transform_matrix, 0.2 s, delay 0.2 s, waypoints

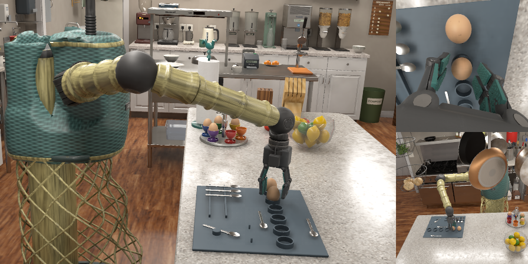R 802 -395 53, -1 0 -100, 97 -24 -1, 58. Base. Camera 750 -1898 665, -13 95 -28, 99 15 4
matrix: 0.243 0.970 -0.010 0.802 0.970 -0.243 -0.001 -0.395 -0.003 -0.010 -1.000 0.053; gripper: 0.058
base: 0.000 0.000 0.000

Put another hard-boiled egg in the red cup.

matrix: 0.255 0.967 -0.007 0.801 0.967 -0.255 -0.002 -0.394 -0.004 -0.006 -1.000 0.051
